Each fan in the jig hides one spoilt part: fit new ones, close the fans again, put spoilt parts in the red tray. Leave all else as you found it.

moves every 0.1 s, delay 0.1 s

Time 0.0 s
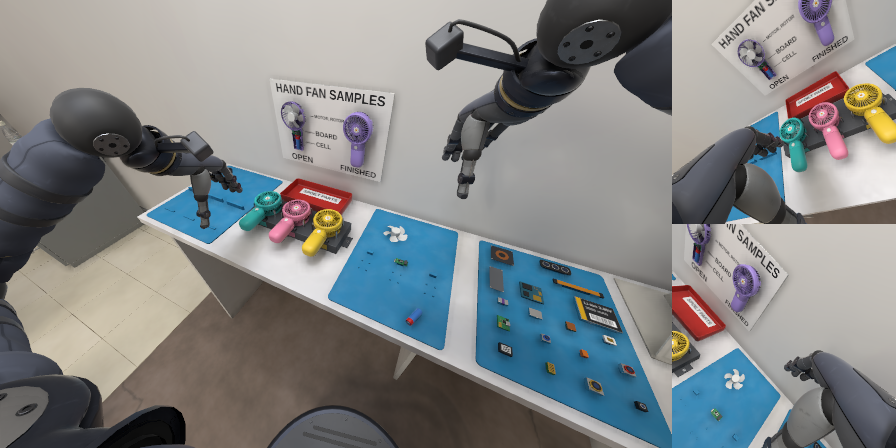C544 R549544333500600500520500598096t515488623i521606624m504606625r487607622l472604602e613520274 L440568343500600500480500402096t515512623i521394624m504394625r488393622l472396602e373562287 E511544

hold
R500497500 L500497500
R500491500e500491500 L500490500e500491500
R500482500e500482500 L500482500e500482500
R500475499e500477500 L500476499e501478501
R500474499e499477500 L500474499e501478502
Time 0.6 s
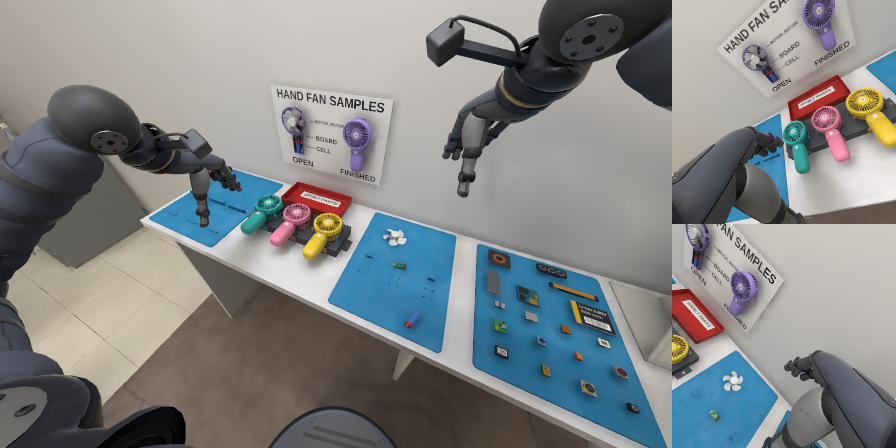C544 R549543333500600500520500598096t515488623i521606624m504606625r487607622l472604602e613521274 L440568343500600500480500402096t515512623i521394624m504394625r488393622l472396602e374563287 E511544

R500477500e499478500 L500476500e501479502
R500481500e500480500 L500480500e500480500
R500483500e501481500 L500483500e499480498
R500488500e502485500 L500489500e497482496
hold
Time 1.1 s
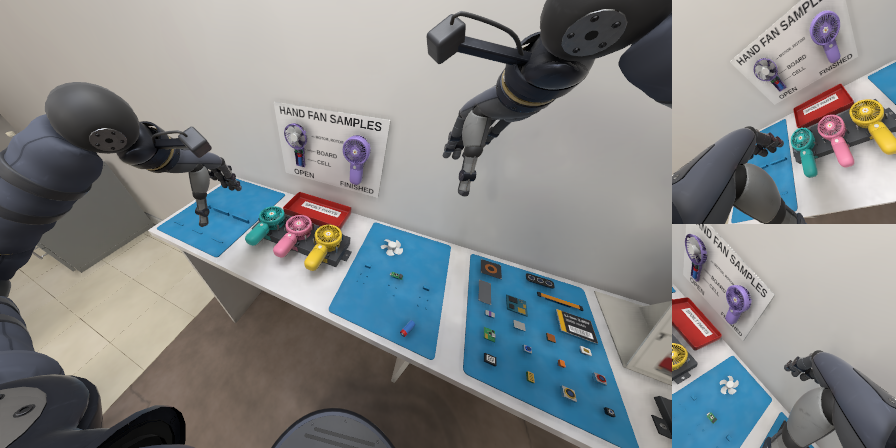C544 R549543333500600500520500598096t515488623i521606624m504606625r487607622l472604602e613521274 L440567343500600500480500402096t515512623i521394624m504394625r488393622l472396602e374563288 E511544

hold
hold
hold
hold
hold
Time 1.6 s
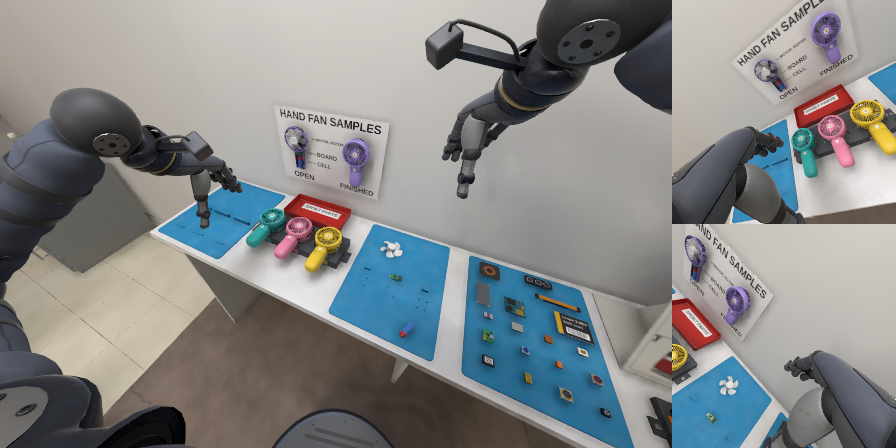C544 R549544333500600500520500598096t515488623i521606624m504606625r487607622l472604602e613520274 L440568343500600500480500402096t515512623i521394624m504394625r488393622l472396602e373562287 E511544

L502502499499503501500
L506506497498508502500
L510510495496514504500e502498503
L513514493495521505500e501497502
L515517492494526505500e500498502
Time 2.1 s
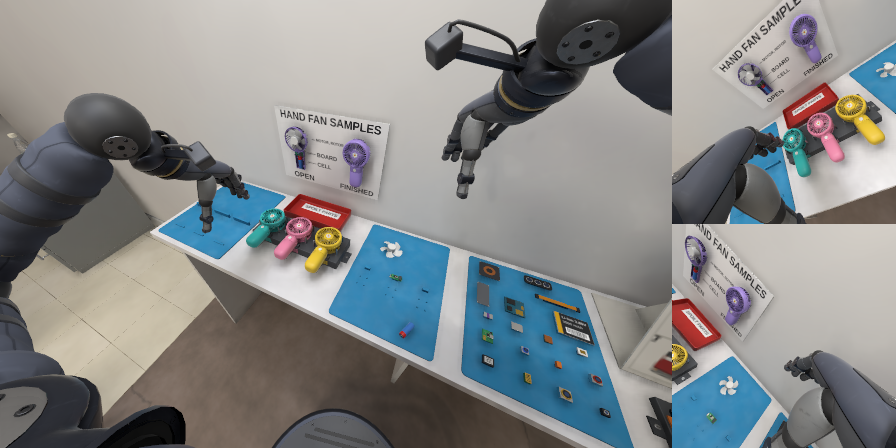C544 R549544333500600500520500598096t515488623i521606624m504606625r487607622l472604602e613520274 L443572341495600496465495406096t515512623i521394624m504394625r488393622l472396602e374562288 E511544

L517520490494530505500e502498504
L519521488494533504500e503497505
L520522486495536502500e501497503
L520522485496537500500e501496503
L519520486497536498500e502497504
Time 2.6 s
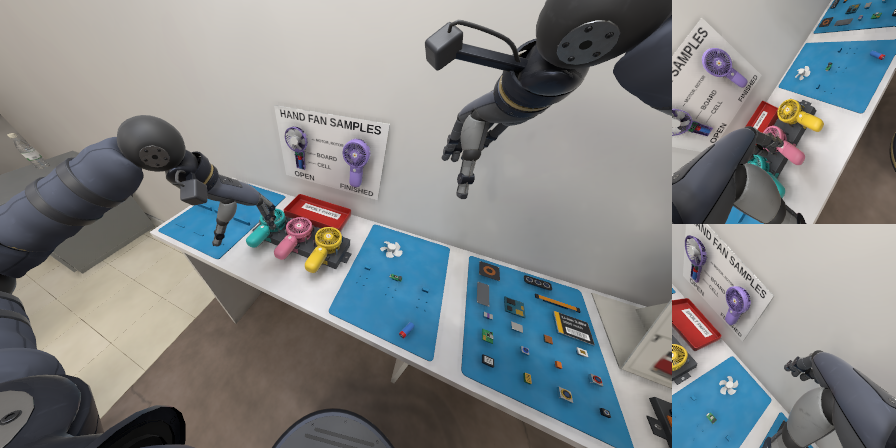C544 R549544333500600500520500598096t515488623i521606624m504606625r487607622l472604602e613520274 L453584334484598493415482450096t515512623i521394624m504394625r488393622l472396602e375560290 E511544

L519518487498534495500e503497504
L518517488498531493500e501497503
L516515489499528493500e502497504
L513513490500524492500e501498502
L512510492501520492500e500498501
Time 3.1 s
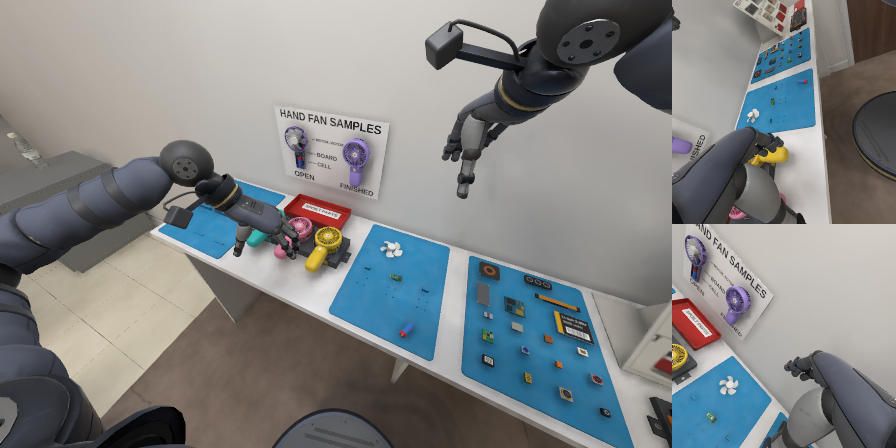C544 R549544333500600500520500598096t515488623i521606624m504606625r487607622l472604602e613520274 L462592328490600497400490499096t515512623i521394624m504394625r488393622l472396602e376559292 E511544

L509508494501515493500e500497501
L507506496501510495500e500497501
L504503498501506497500
hold
L500500500
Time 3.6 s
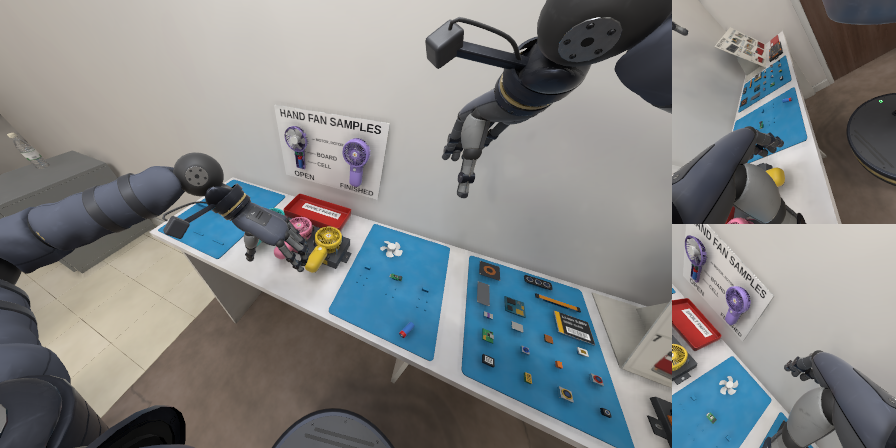C544 R549544333500600500520500598096t515488623i521606624m504606625r487607622l472604602e613520274 L466595326500600500402500520096t515512623i521394624m504394625r488393622l472396602e377558293 E511544

hold
hold
R506508495500499500500 L500500500
R512516490500498500500
R520526484500498500500
R525533479500497500500
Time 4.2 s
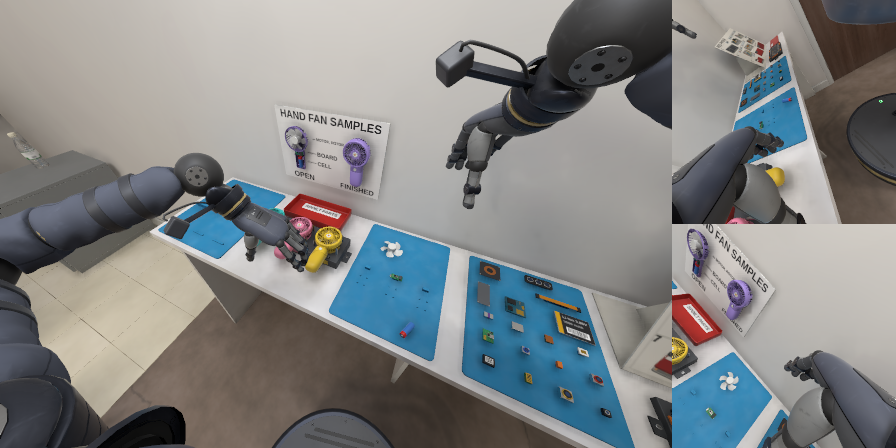C544 R553548331500600500518500598096t515488623i521606624m504606625r487607622l472604602e616522271 L466595326500600500402500520096t515512623i521394624m504394625r488393622l472396602e377558293 E511544

R528539476500496500500
R529540476500496500500
R529540476500496500500e526525456
R528540475500496500500
R528540475500495500500
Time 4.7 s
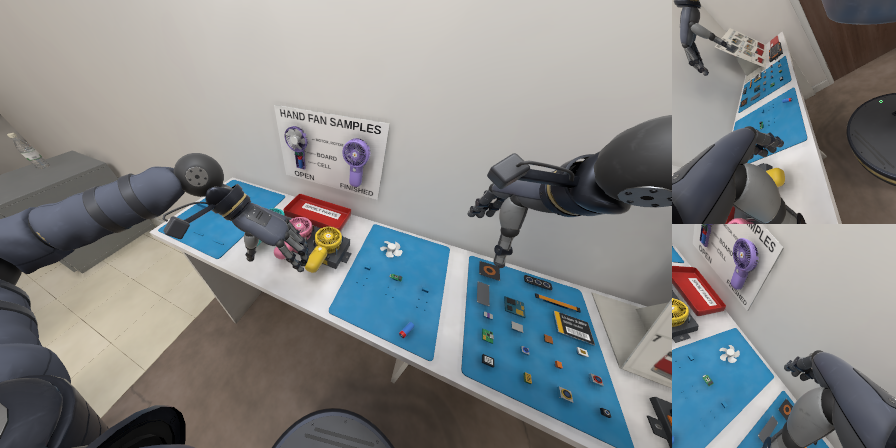C544 R567570318500600500511500599096t515488623i521606624m504606625r487607622l472604602e631537253 L466596326500600500402500520096t515512623i521394624m504394625r488393622l472396602e377558293 E511544

R529540475500495500500
R529539476499496500500
R528539476499496500500
R527538477500496500500
R526536478500497500500
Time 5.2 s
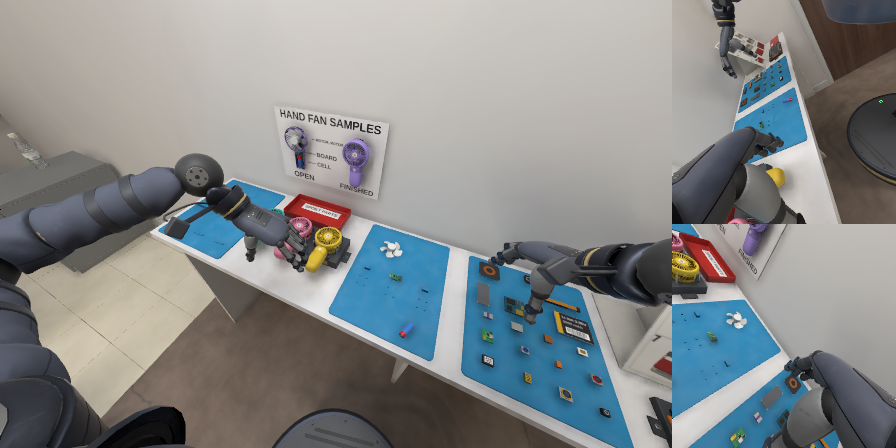C544 R583591305500600500503500600096t515488623i521606624m504606625r487607622l472604602e637548224 L466596326500600500402500520096t515512623i521394624m504394625r488393622l472396602e377558293 E511544

R520527483500498500500
R513518489500498500500
R507509495
hold
R500500500
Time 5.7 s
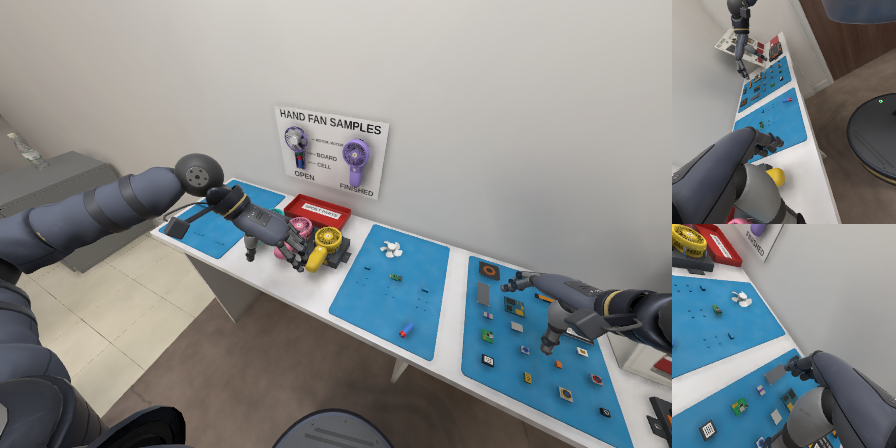C544 R590602298500600500499500600096t515488623i521606624m504606625r487607622l472604602e635550206 L466596326500600500402500520096t515512623i521394624m504394625r488393622l472396602e377558293 E511544

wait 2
B500500504
B500500511
B500500520
B500500529
L499500500 B500500537
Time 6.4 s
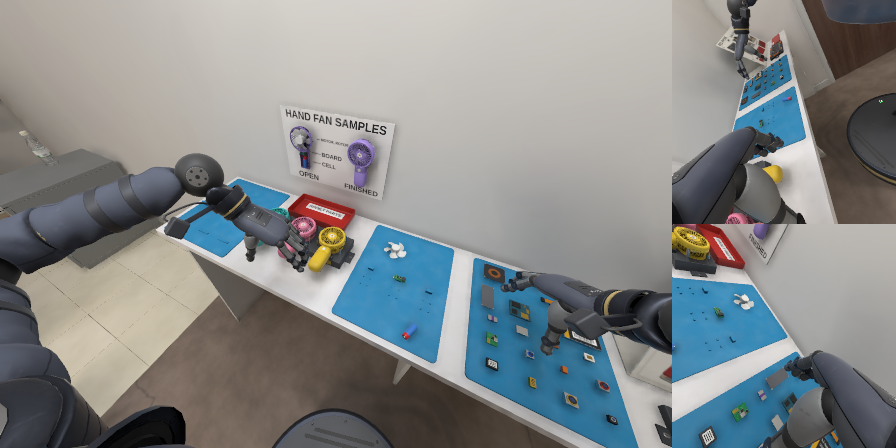C544 R590602298500600500499500600096t515488623i521606624m504606625r487607622l472604602e635550206 L466596326500600500402500520096t515512623i521394624m504394625r488393622l472396602e376558293 E511544

R499500501 B500500543
L499500500 B500500550
B500500556
B500500562
B500500567
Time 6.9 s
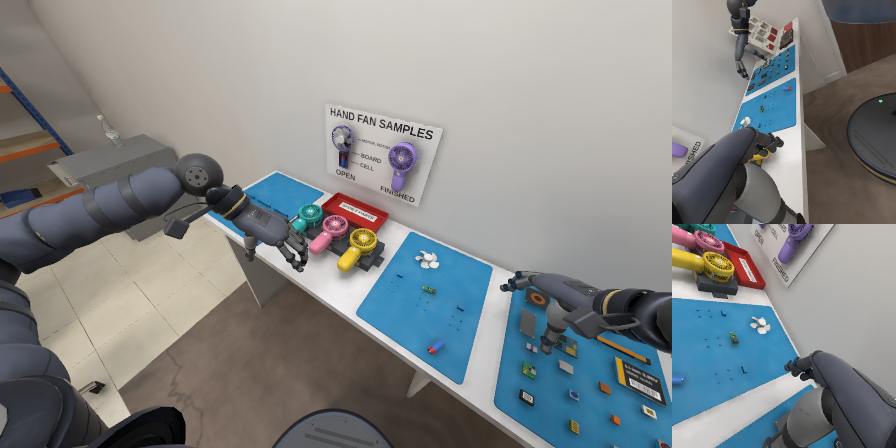C544 R590602298500600500499500600096t515488623i521606624m504606625r487607622l472604602e635550207 L466596326500600500402500520096t515512623i521394624m504394625r488393622l472396602e376558293 E511544

L499500499 B500500573
R499500500 B500500577
B500500579
B500500581
B500500583
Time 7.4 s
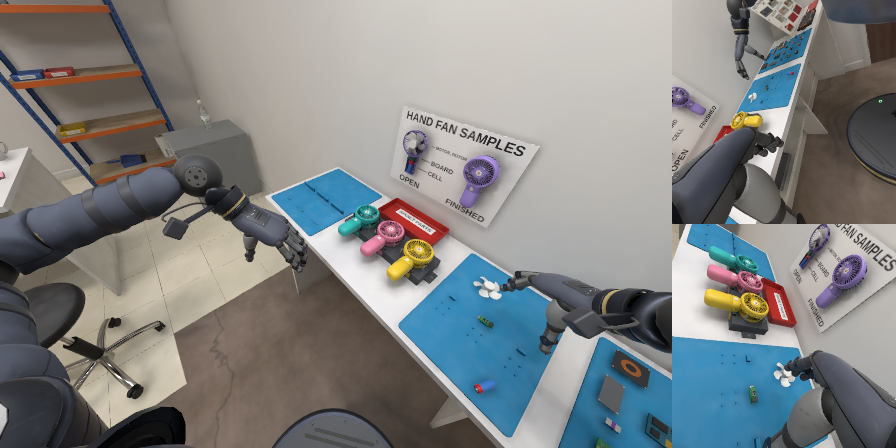C544 R590602298500600500499500600096t515488623i521606624m504606625r487607622l472604602e636550211 L465596326500600500402500520096t515512623i521394624m504394625r488393622l472396602e374558289 E511544

B500500585
B500500585
B500500584
B500500582
B500500579
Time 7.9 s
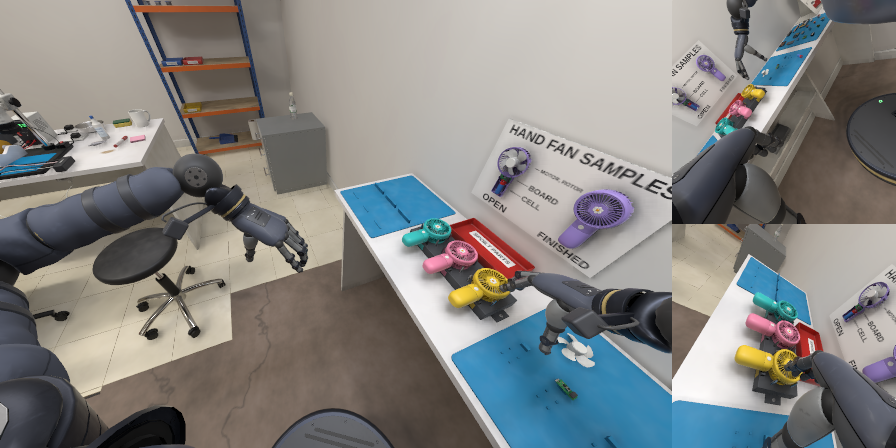C544 R590602298500600500499500600096t515488623i521606624m504606625r487607622l472604602e636550211 L465596326500600500402500520096t515512623i521394624m504394625r488393622l472396602e374558289 E511544

B500500576
B500500572
B500500567
B500500561
B500500556
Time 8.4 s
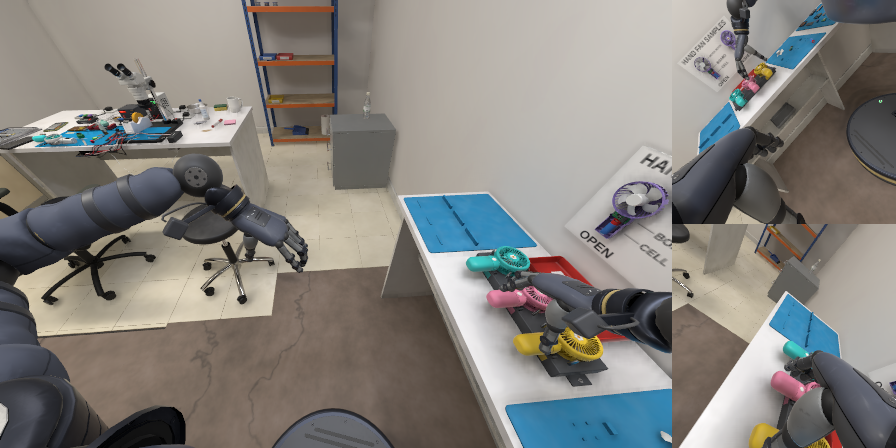C544 R590602298500600500499500600096t515488623i521606624m504606625r487607622l472604602e636550207 L465596326500600500402500520096t515512623i521394624m504394625r488393622l472396602e376558293 E511544

L501500500 B500500549
B500500542
R501500499 B500500535
B500500527
B500500519
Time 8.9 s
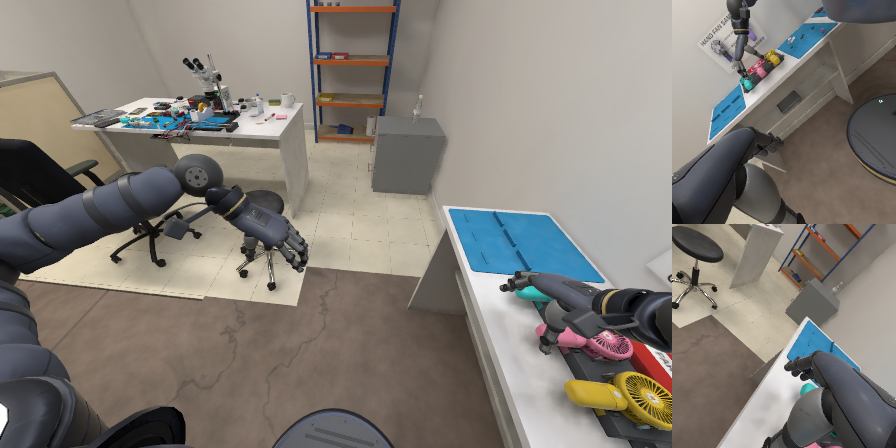C544 R590602298500600500499500600096t515488623i521606624m504606625r487607622l472604602e636550208 L466596326500600500402500520096t515512623i521394624m504394625r488393622l472396602e376558292 E511544

L501499500 B500500511
R501500499 B502500504
B509500500
B521500499
B533500499
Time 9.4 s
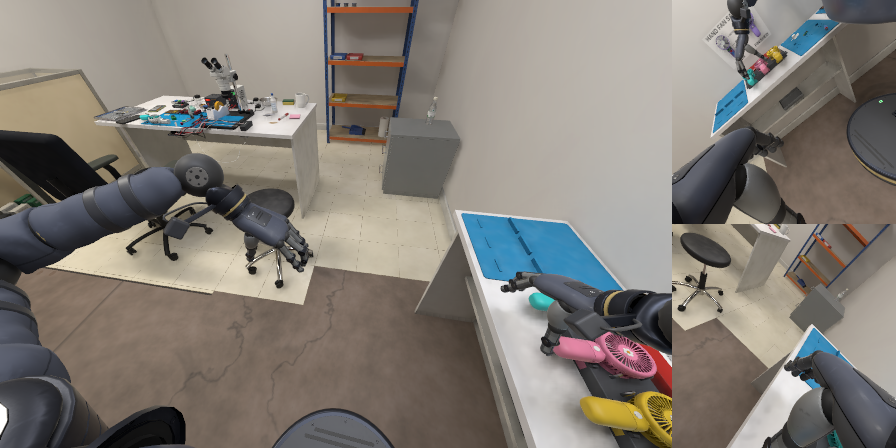C544 R590602298500600500499500600096t515488623i521606624m504606625r487607622l472604602e636550207 L466595326500600500402500520096t515512623i521394624m504394625r488393622l472396602e377558294 E511544

B544500499
B553500500
B559500500
B563500500
B565500500
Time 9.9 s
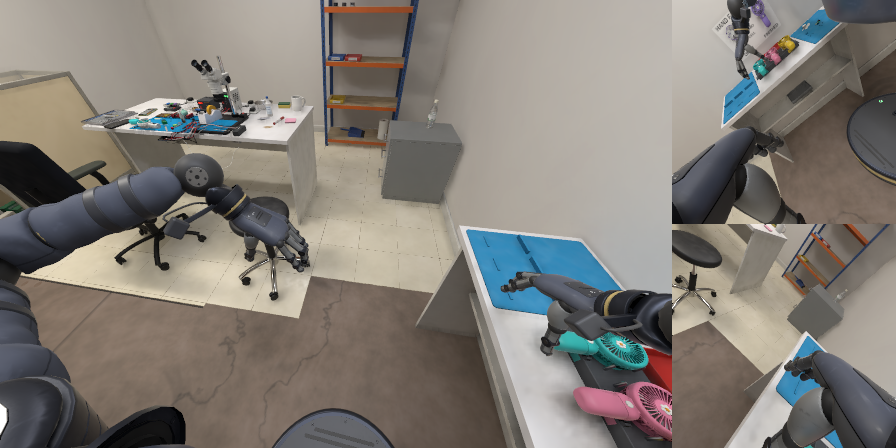C544 R590602298500600500499500600096t515488623i521606624m504606625r487607622l472604602e636550210 L466595326500600500402500520096t515512623i521394624m504394625r488393622l472396602e377558297 E511544

B565500500
B561500500
L500500500 B555500500
B547500500
B537500500
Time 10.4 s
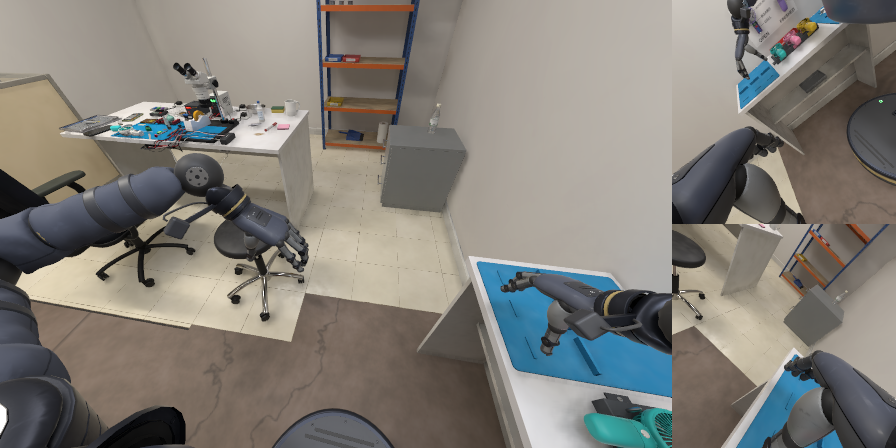C544 R590602298500600500499500600096t515488623i521606624m504606625r487607622l472604602e635550205 L466596326500600500402500520096t515512623i521394624m504394625r488393622l472396602e377558292 E511544

B525500500
B513500500
B503500498
B499500493
B499500486
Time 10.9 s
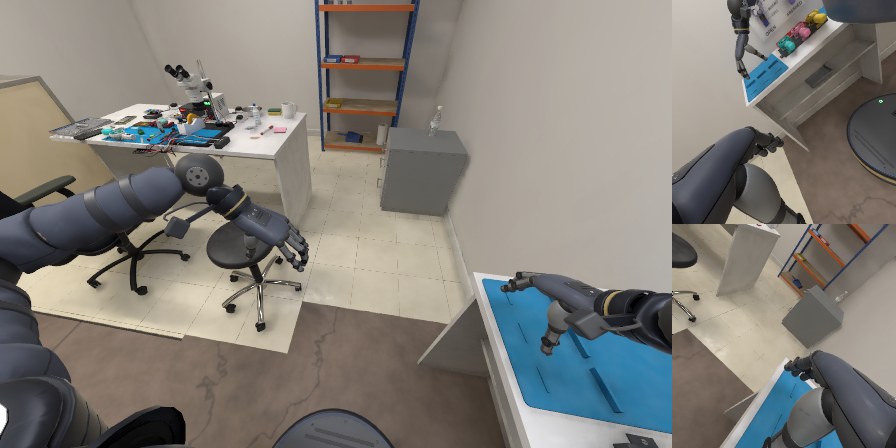C544 R590602298500600500499500600096t515488623i521606624m504606625r487607622l472604602e635550206 L466596326500600500402500520096t515512623i521394624m504394625r488393622l472396602e377558293 E511544

B500500478
B500500470
R501500500 L501500500 B500500464
B500500458
B500500452
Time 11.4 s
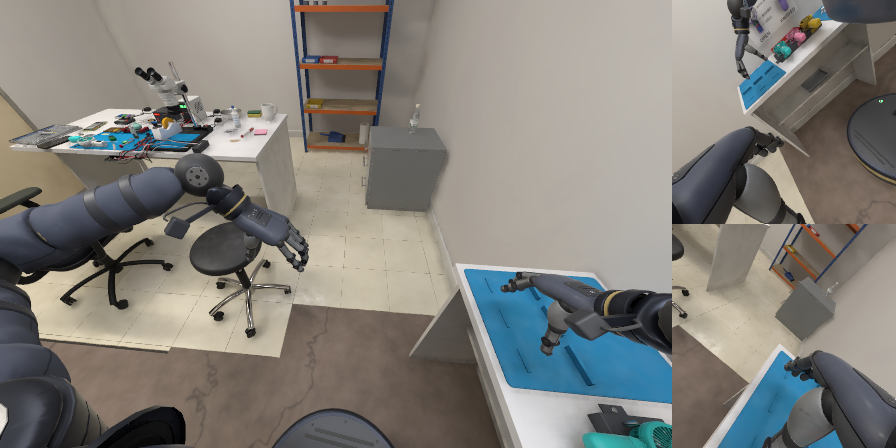C544 R590602298500600500499500600096t515488623i521606624m504606625r487607622l472604602e635550206 L466596326500600500402500520096t515512623i521394624m504394625r488393622l472396602e377558293 E511544

L501500500 B500500445
B500500440
R501500499 L501500500500501500500 B500500435
B500500431
B500500427
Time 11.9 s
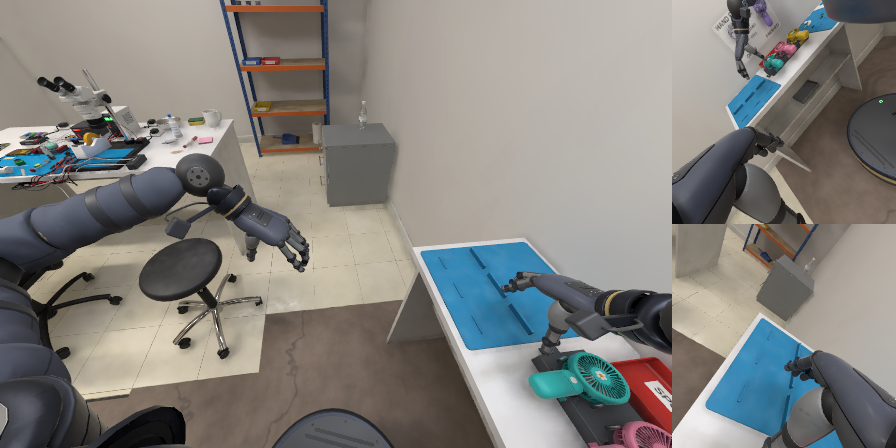C544 R591602298500600500499500600096t515488623i521606624m504606625r487607622l472604602e635550206 L466596326500600500402500520096t515512623i521394624m504394625r488393622l472396602e377558293 E511544

B500500423
B500500420
B500500418
B500500417
B500500415
